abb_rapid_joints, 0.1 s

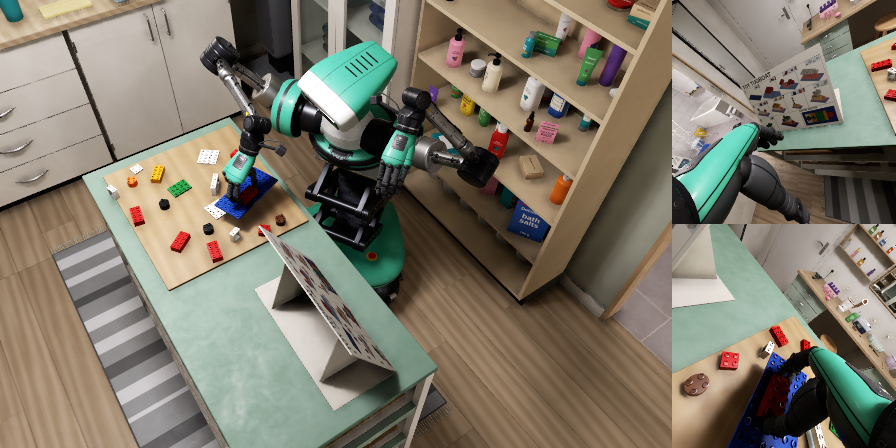R joints 0 137 49 118 103 -72 73, 515 -136 102, -4 -2 -100, 98 -19 -3, 58, tips 15 3 125, 24 75 126, 6 76 125, -10 42 56, -22 42 50. L joints 156 61 -71 103 99 -115 44, 426 281 281, 1 0 -100, -100 0 -1, 96, tips 15 12 123, 21 -106 124, 4 -106 125, -13 -107 122, -28 -104 102. Torso joints 74. Base. Camera 1468 600 1412, -57 -26 -78, -43 90 1
T_ROB_R: MoveAbsJ [0.3,137.2,49.5,117.9,102.6,-71.6,72.7], vmax, fine, tool0;
T_ROB_R: g_MoveTo 57.7;
T_ROB_R: Set_thumb [14.6,2.8,125.0];
T_ROB_R: Set_index [23.5,74.9,125.6];
T_ROB_R: Set_middle [6.4,76.0,124.6];
T_ROB_R: Set_ring [-10.1,42.0,56.0];
T_ROB_R: Set_little [-22.1,42.0,50.5];
T_ROB_L: MoveAbsJ [156.4,60.6,-70.6,102.8,99.0,-114.8,43.9], vmax, fine, tool0;
T_ROB_L: g_MoveTo 96.0;
T_ROB_L: Set_thumb [15.1,12.1,123.0];
T_ROB_L: Set_index [21.1,-105.7,124.2];
T_ROB_L: Set_middle [4.0,-106.2,125.3];
T_ROB_L: Set_ring [-12.5,-106.9,121.5];
T_ROB_L: Set_little [-28.1,-104.4,102.2];
Set_torso [74.0];
Set_base [0.0,0.0,0.0];

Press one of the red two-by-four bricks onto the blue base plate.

T_ROB_R: MoveAbsJ [-3.9,141.2,54.8,117.9,101.8,-76.1,84.2], vmax, fine, tool0;
T_ROB_R: g_MoveTo 43.2;
T_ROB_R: Set_thumb [16.8,34.6,122.3];
T_ROB_R: Set_index [21.6,55.5,121.2];
T_ROB_R: Set_middle [5.7,63.7,121.3];
T_ROB_R: Set_ring [-10.2,42.2,55.9];
T_ROB_R: Set_little [-21.5,41.6,50.6];
T_ROB_L: MoveAbsJ [156.2,60.6,-70.7,103.0,99.0,-114.6,44.1], vmax, fine, tool0;
T_ROB_L: Set_thumb [15.1,12.0,123.1];
Set_torso [74.8];
Set_base [0.0,-0.1,0.0];
